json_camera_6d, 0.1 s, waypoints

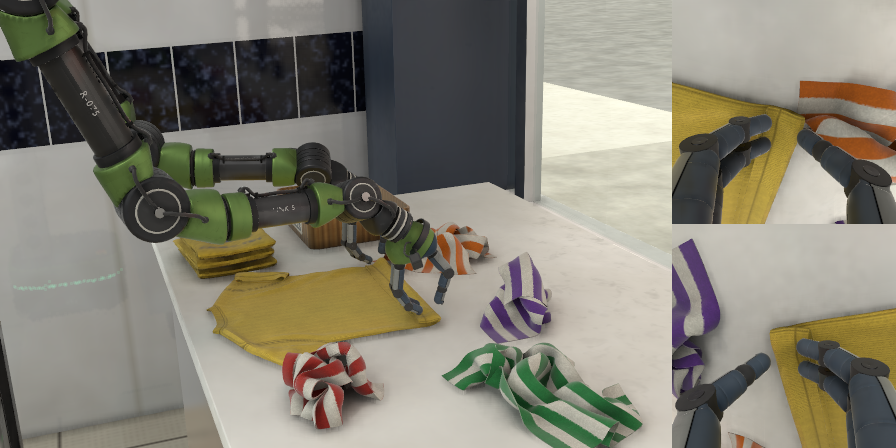R 162 136 1526, 28 89 36, -95 31 -2, 24, tips 0 -21 145, 12 20 146, -12 20 146. L 77 58 1788, 28 89 36, 85 -41 34, 23, tips 0 21 145, 12 -20 146, -12 -19 147. Base. Camera 644, -5 -95 -30
{"right": {"position": [0.162, 0.136, 1.526], "rotation": [0.131, 0.337, -0.932, -0.950, 0.313, -0.021], "gripper": 0.024, "thumb": [0.000, -0.021, 0.145], "index": [0.012, 0.020, 0.146], "middle": [-0.012, 0.020, 0.146]}, "left": {"position": [0.077, 0.058, 1.788], "rotation": [-0.452, -0.206, 0.868, 0.846, -0.408, 0.344], "gripper": 0.023, "thumb": [0.000, 0.021, 0.145], "index": [0.012, -0.020, 0.146], "middle": [-0.012, -0.019, 0.147]}, "base": [0.000, 0.000, 0.000]}

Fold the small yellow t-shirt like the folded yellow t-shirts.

{"right": {"position": [0.150, 0.136, 1.523], "rotation": [0.135, 0.319, -0.938, -0.975, 0.212, -0.068], "gripper": 0.019, "thumb": [0.000, -0.019, 0.145], "index": [0.012, 0.018, 0.146], "middle": [-0.012, 0.018, 0.146]}, "left": {"position": [0.065, 0.058, 1.783], "rotation": [-0.457, -0.225, 0.860, 0.872, -0.305, 0.383], "gripper": 0.016, "thumb": [0.000, 0.019, 0.145], "index": [0.012, -0.019, 0.146], "middle": [-0.012, -0.017, 0.147]}, "base": [0.000, 0.000, 0.000]}
